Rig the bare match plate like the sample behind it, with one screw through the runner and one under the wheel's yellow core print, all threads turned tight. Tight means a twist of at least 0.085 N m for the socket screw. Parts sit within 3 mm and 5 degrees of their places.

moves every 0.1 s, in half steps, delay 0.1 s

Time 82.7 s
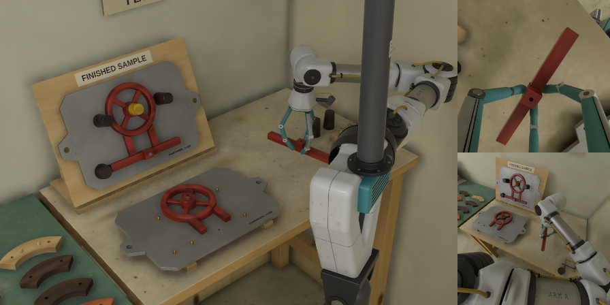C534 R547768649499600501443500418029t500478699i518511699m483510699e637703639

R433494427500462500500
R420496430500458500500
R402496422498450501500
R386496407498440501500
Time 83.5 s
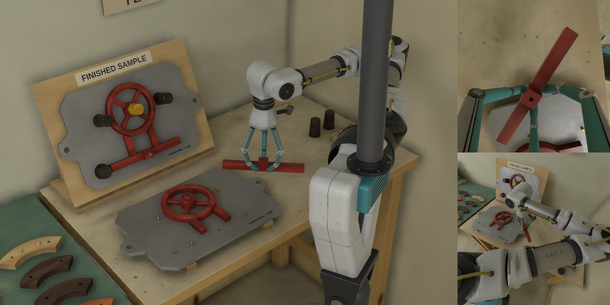C534 R517767621500600500498500400029t500478699i518511699m483510699e598687653

R411496359498432501500
R423498351498436501500i493491497m507491497
R432498347498438501500e346468478
R443498349500446503500e355470469
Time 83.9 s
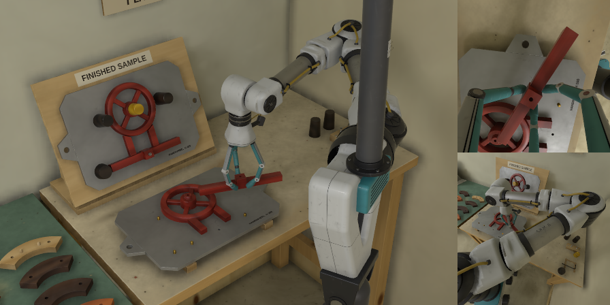C534 R501766596500600500539500408029t500478699i518511699m483510699e571679652

R456502357498452501500e368478464
R465506380498462501500e392490467
R472512407498472501500e415502470
R475518434498482501500e438510478
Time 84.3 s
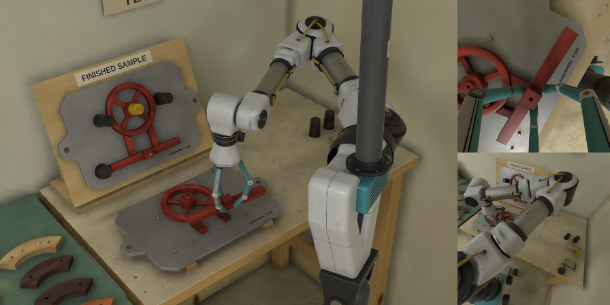C534 R494768576500600500559500419029t500478699i518511699m483510699e550676646

R479524454498488501500e454514484
R487518472
hold
Ri494490497m506491497
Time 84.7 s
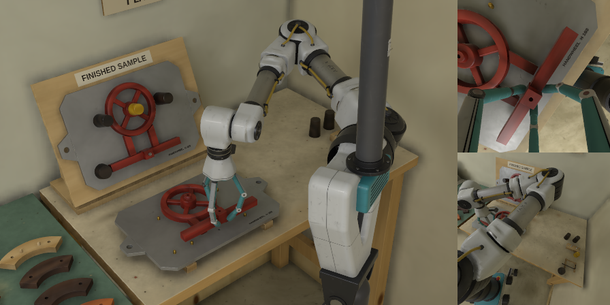C534 R491771571500600499563500422029t500478699i518511699m483510699e544677643

hold
R500498497
hold
hold
R500502497
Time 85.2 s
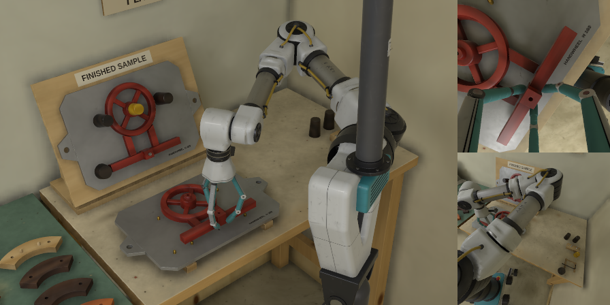C534 R491771570499600499563500423029t500478699i519510699m483510699e543678643

R500504497
R500508497
R500510497
R500510497i493491498m505491498
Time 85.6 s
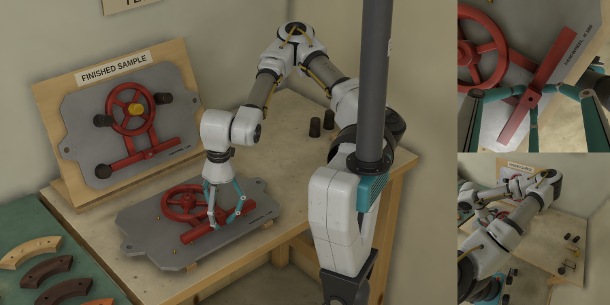C534 R491772570499600499563500423029t500478699i519510699m483510699e543678643

R500508497
R499506498
R499506498
R500508497
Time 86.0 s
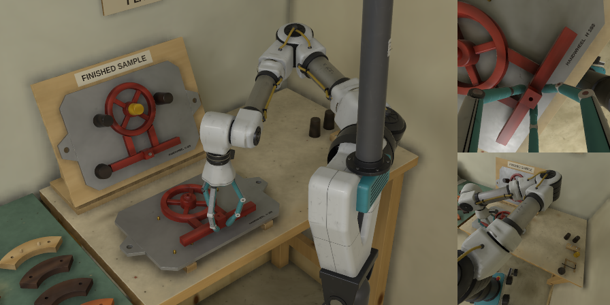C534 R491774571500600499563500422029t500478699i518510699m483510699e543679643

R500510497
R500510497
R500510497
hold
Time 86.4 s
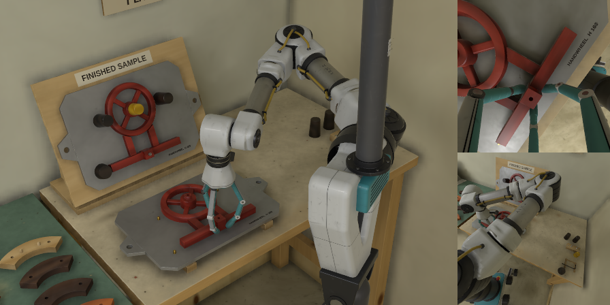C534 R491776570499600499563500422029t500478699i518510699m483510699e542681643

hold
R500500497
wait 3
Rt500509498i495493498m504493498
Rt500503499i498498499m501498499
Rt500499500i501500500m499500500
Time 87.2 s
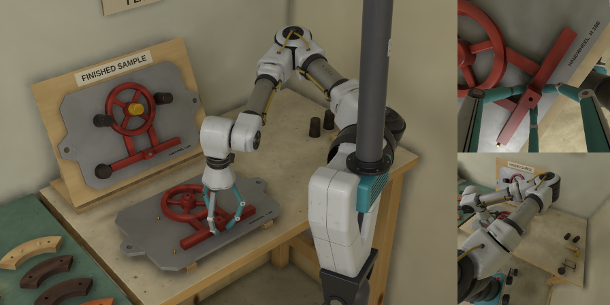C534 R491776570499600499563500422031t500476700i519511699m482511699e542681643

Rt500499500i501501500m499501500
Rt500498500i502501500m498501500
Rt500498500i502501500m497501500
Rt500496500i505502500m495502500
Rt500498500i504502500
Rm497502500
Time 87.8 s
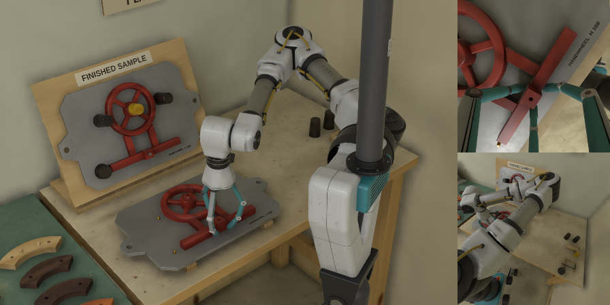C534 R491776571499600499563500422041t500472700i523513699m477513699e542681643

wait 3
R500494497
R500478497
R502460499t500497500i502502500m498501500
R504446502t500492500i507504500m493504500
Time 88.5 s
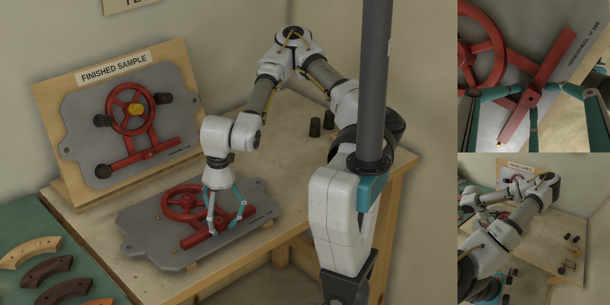C534 R491775571499600499563500422043t500472700i524514699m476514699e543680643

R508440514500502500500t500492500i507504500m493504500
R519452543500506500500e565478522
R532468578500510500500e600492536
R546486615500516500500e633510545
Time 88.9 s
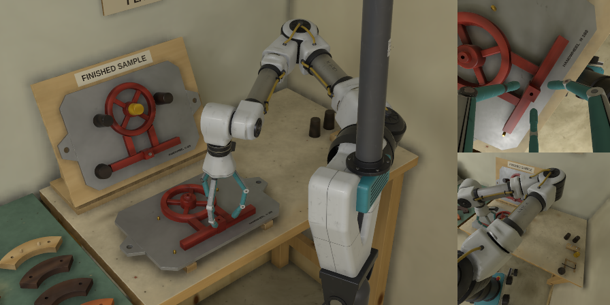C534 R493766576499600499561500421059t500464700i531518699m469518699e551676646

R553498639500522500500
R560504652502526499500
R565508655502528499500
R569508655502530499500e667544516
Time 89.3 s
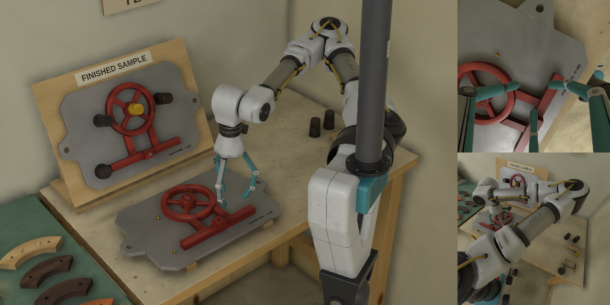C534 R502767600499600499550500414059t500464700i531518699m469518699e577681653

R574508654502532499500
R579506650502534499500
R582506645502534499500
R581504629502532499500
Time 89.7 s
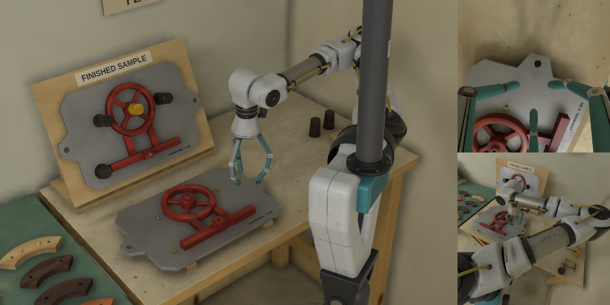C534 R512768622499600499536499407059t500464700i531518699m469518699e602689653

R582504611502530499500
R593504596502530499500
R606504586502530499500
R617504571502532499500
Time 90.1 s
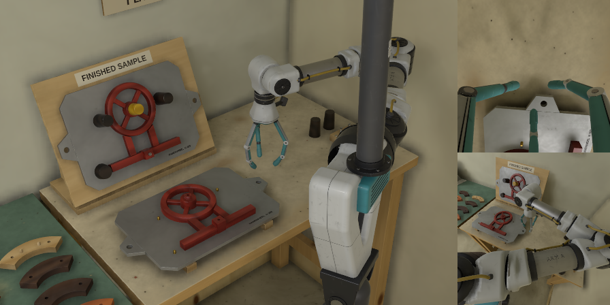C534 R526769640499600499520499402059t500464700i531518699m469518699e621696648

R626502555502530499500
R638504538502532499500e626564422
R653504528502534499500e633572404
R664506515502534499500e633576387
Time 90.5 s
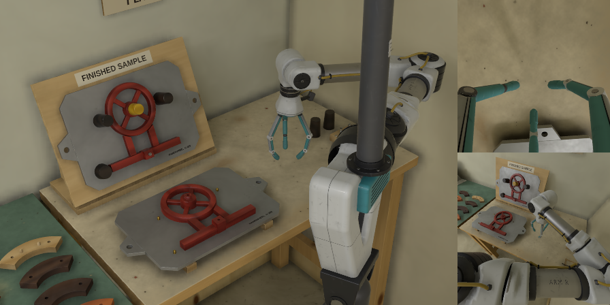C534 R550770650499600499500499400059t500464700i531518699m469518699e641705636

R670508506500534497500e625570376
R670508501500534497500e620544365
R671508495499532498500e615510356
R673508491499530498500e608484349
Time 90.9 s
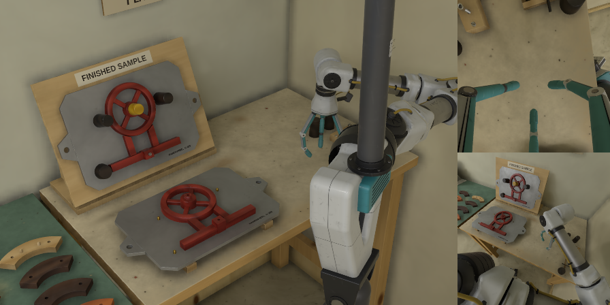C534 R573772651498600499484499401059t500464700i531518699m469518699e661714615

R674506488500528497500
R664504488500524497500
R648506487500520497500e557478370
R615506489502516499500e536486400
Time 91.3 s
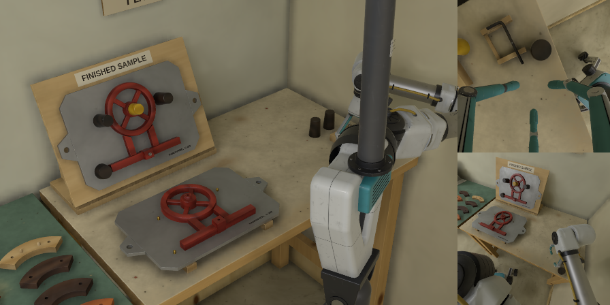C534 R600773650499600499469499405059t500464700i531518699m469518699e674711592

R580504492
R546502496
R520500498
hold
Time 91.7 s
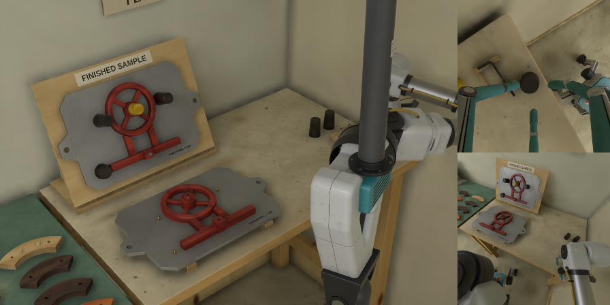C534 R614774649499600500464499407059t500464700i531518699m469518699e677710582

hold
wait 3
R497498500
R496498501
hold
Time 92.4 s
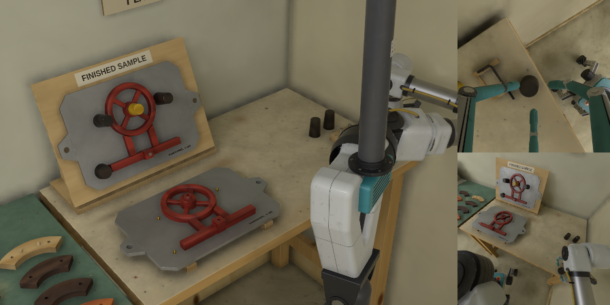C534 R614774649499600500464500407059t500464700i531518699m469518699e677710582

hold
hold
hold
R500506507499516498500
R501518514500530497500
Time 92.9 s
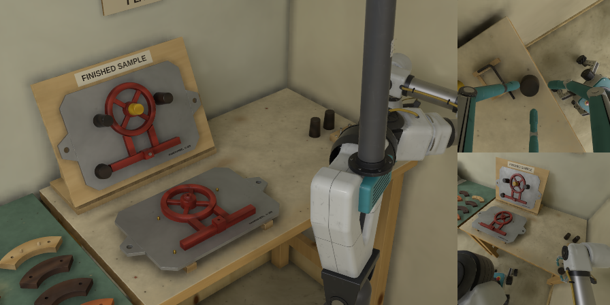C534 R614775650499600500460499408059t500464700i531518699m469518699e677710583

R501534514500532497500e497510512
R500546510502526499500
R500544503
R499532498500508500500
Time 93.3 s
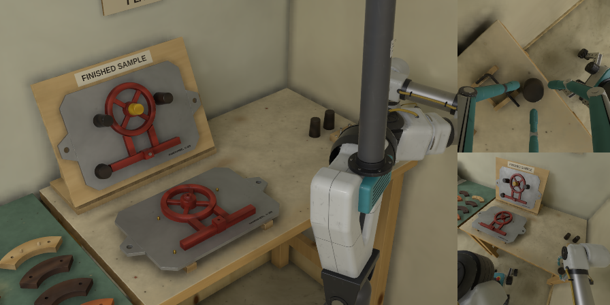C534 R614781652500600500449500414059t500464700i531518699m469518699e677711584

R499518498
hold
hold
Rt500503500i498499500m502499500
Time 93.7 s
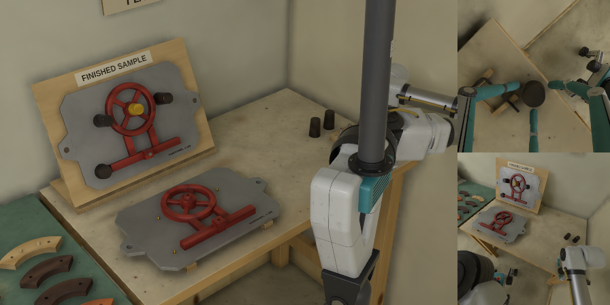C534 R614783652500600500447500415059t500464700i531518699m469518699e677711584

Rt500509500i493496500m507496500
Rt500503500i499499500m501499500
Rt500505499i493496499m507496499
Rt500503500i498499500m502499500
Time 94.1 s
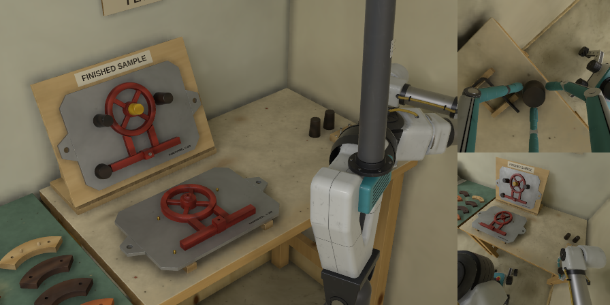C534 R614783652500600500447500415046t500471699i526515699m474515699e677711584

Rt500505500i496498500m504498500
Rt500504500i497498500m503498500
Rt500502500i498499500m502499500
Rt500506498i493496498m507496498
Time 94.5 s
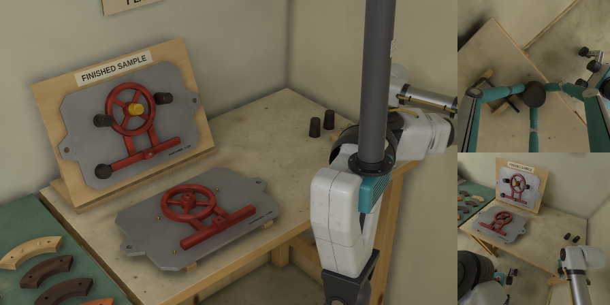C534 R614783652500600500447500415040t500474700i524514699m477513699e677711584

Rt500510497i488493496m512493496
Rm512493497
Rt500508498i488493497
hold
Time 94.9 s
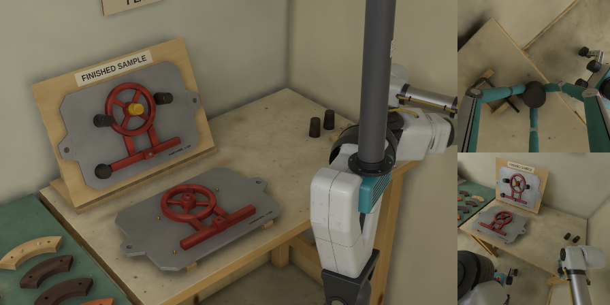C534 R614783652500600500447500415037t500476699i522513699m478513699e677711584

hold
R498478497
R496456498e499496506
R486424498500498500500
R468400501500496500500e495458533
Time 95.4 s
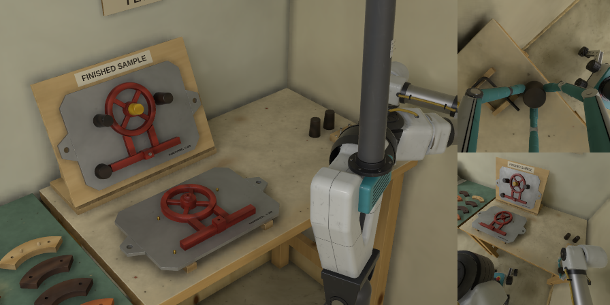C534 R613778651500600500448500415037t500476699i522513699m478513699e677710584

R432402502500494500500e484448563
R399418504500492500500e469456591
R366446505500490500500e452472618
R346470505500490500500e433482637
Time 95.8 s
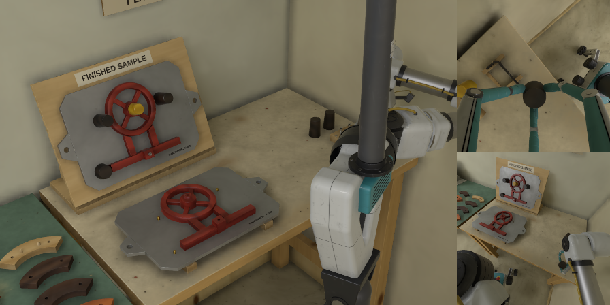C534 R603765652500600500450500413037t500476699i522513699m478513699e673703597

R335486503500488500500e419486644
R331494501498488501500e403486643
R330494497498488501500e396488636
R331496491498488501500e385488627
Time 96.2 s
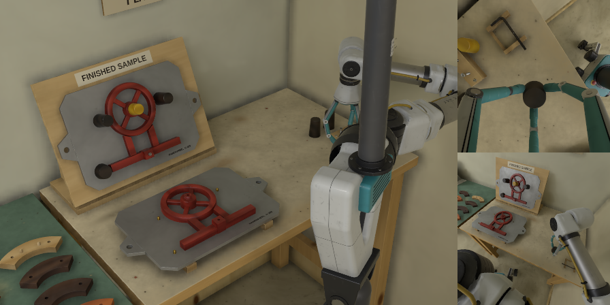C534 R578763653500600500456500410037t500476699i522513699m478513699e659701620

R333496487501488502500
R341496481501488502500
R359496471501488502500
R374496462501490502500
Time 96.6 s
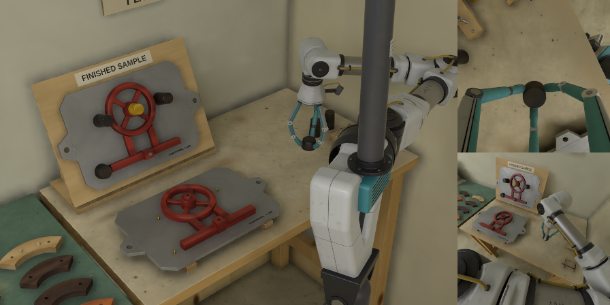C534 R551763652500600500462500408037t500476699i522513699m478513699e638698638

R379496444500490503500
R373496426500488503500
R370496409498488501500
R369496397500486500500e360492549
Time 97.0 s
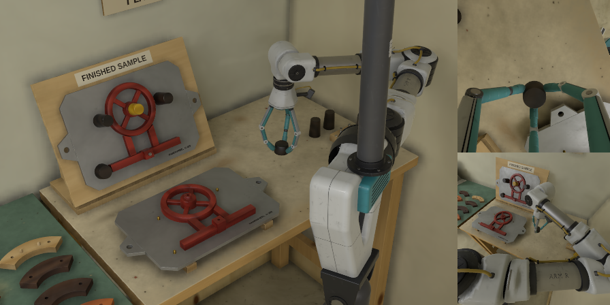C534 R531763643500600500468500405037t500476699i522513699m478513699e619697648

R376496385500486500500e356490539
R382496378501486502500e353488529
R391496369500486503500e352488517
R399496363498486501500
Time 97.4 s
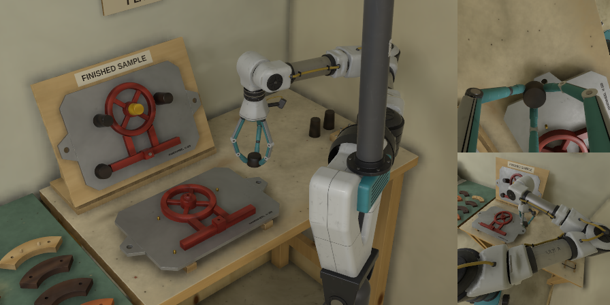C534 R509763623500600500476500403037t500476699i522513699m478513699e594695654

R409496356498486501500
R419496349498486501500
R428496345498486501500e352490479
R437496341498486501500
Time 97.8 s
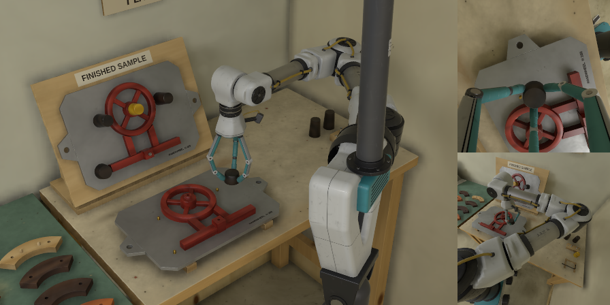C534 R494762600500600500484500401037t500476699i522513699m478513699e568694653

R450496339498488501500
R460496339498488501500
R472498355498490501500
R481498378498492501500
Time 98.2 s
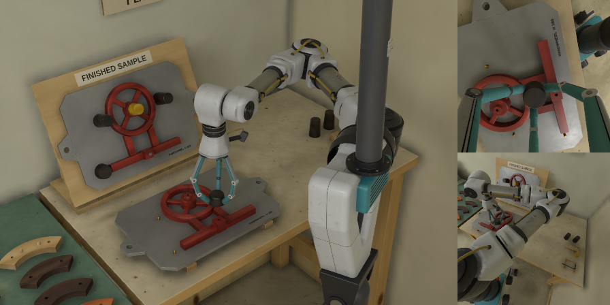C534 R487762578500600500489500401037t500476699i522513699m478513699e545693646

R478498408498494501500
R465498431e436496462
R437500437500494500500e427494454
R412502433500494500500
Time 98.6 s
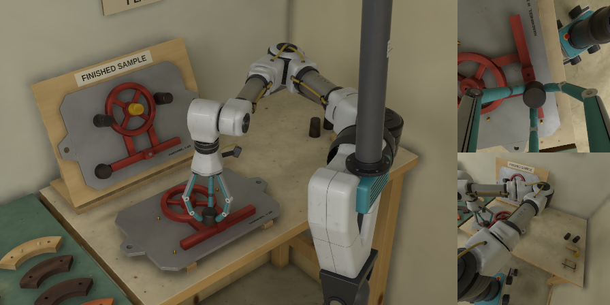C534 R481762563500600499493499400037t500476699i522513699m478513699e532692639

R396510424500492500500
R396522424
R420532440500494503500
R448534461
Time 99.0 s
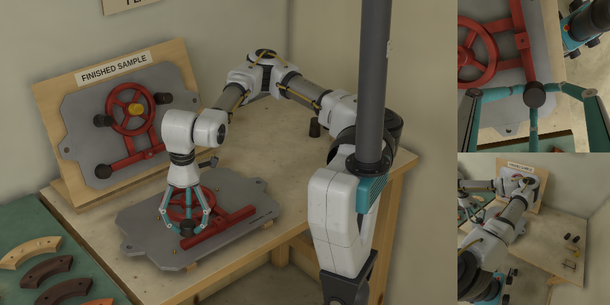C534 R465765552501600499497499400037t500476699i522513699m478513699e517694627

R473526480t500507499m512493496
hold
hold
hold
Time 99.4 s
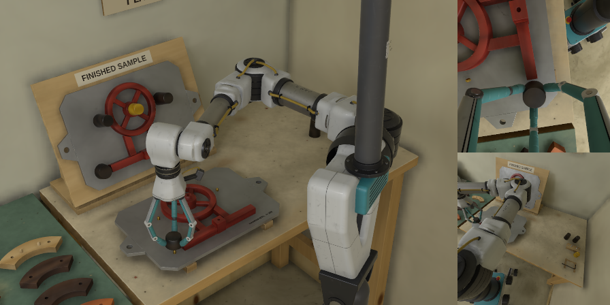C534 R462769550500600499498499400037t500476699i523512699m479512699e515696625

hold
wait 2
R503498498
R505498496
hold
